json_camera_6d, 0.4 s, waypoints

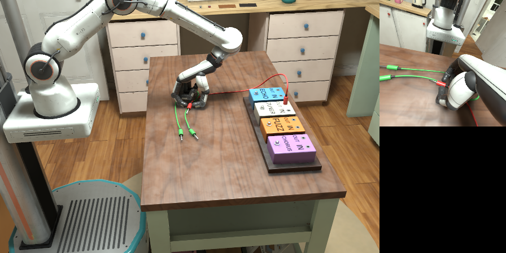R 0 -71 1417, -5 96 28, -97 -11 21, 4, tips 24 48 155, 26 85 157, 9 61 105, -14 57 94, -30 55 84. Camera 1605, -3 -82 -57
{"arm": {"position": [0.000, -0.071, 1.417], "rotation": [-0.236, 0.258, -0.937, -0.971, -0.109, 0.214], "gripper": 0.004, "thumb": [0.024, 0.048, 0.155], "index": [0.026, 0.085, 0.157], "middle": [0.009, 0.061, 0.105], "ring": [-0.014, 0.057, 0.094], "little": [-0.030, 0.055, 0.084]}}

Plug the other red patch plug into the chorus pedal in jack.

{"arm": {"position": [0.000, -0.071, 1.417], "rotation": [-0.234, 0.256, -0.938, -0.971, -0.108, 0.213], "gripper": 0.000, "thumb": [0.024, 0.050, 0.154], "index": [0.026, 0.079, 0.155], "middle": [0.008, 0.061, 0.105], "ring": [-0.014, 0.057, 0.094], "little": [-0.030, 0.055, 0.084]}}
